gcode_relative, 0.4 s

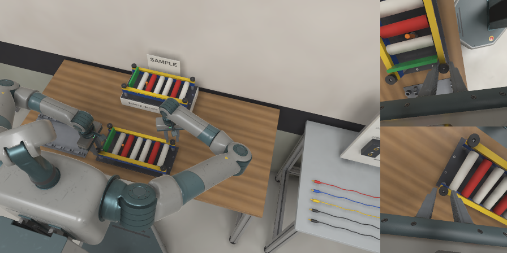R 532 -178 919, 0 0 -100, -36 93 0, 36. L 386 150 892, 0 0 -100, -100 7 0, 27. Base. Camera -145 -449 2235, 50 14 -86, 28 -96 1

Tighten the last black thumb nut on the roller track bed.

T2 G91 G1 X0.3 Y0.7 Z-0.1 A0.0 B0.1 C10.6 S36.4
